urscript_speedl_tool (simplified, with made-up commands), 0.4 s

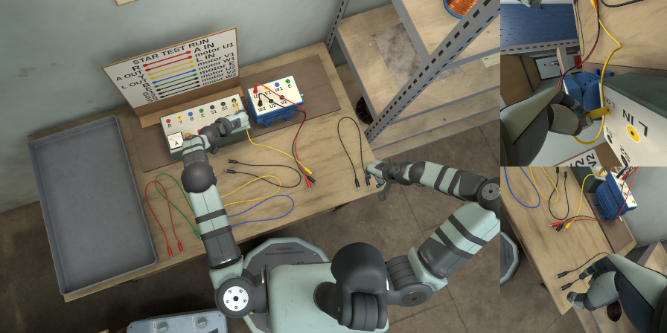R 412 1297 267, 17 94 -28, -54 33 78, 17, tips 13 19 104, 12 60 105, 6 36 62, -8 34 55. L -42 1316 515, -3 69 72, -100 4 -8, 0, tips 11 -36 103, 14 -42 104, 6 -38 53, -9 -36 47. Base. Camera 2268, 0 97 24, 100 0 0

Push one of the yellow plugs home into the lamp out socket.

right: speedl(in_tool([-0.001, 0.000, 0.000, 0.00, 0.00, 0.00]), a=5)
right: rq_move(201)
right: set_thumb([0.000, 0.000, 0.000])
right: set_index([0.000, 0.000, 0.000])
right: set_middle([0.000, 0.000, 0.000])
right: set_ring([0.000, 0.000, 0.000])
left: speedl(in_tool([0.010, 0.007, 0.009, 0.00, 0.00, 0.00]), a=5)
left: rq_move(255)
left: set_thumb([0.000, 0.000, 0.000])
left: set_index([0.000, 0.000, 0.000])
left: set_middle([0.000, 0.000, 0.000])
left: set_ring([0.000, 0.000, 0.000])
set_base([0.000, 0.000, 0.000])
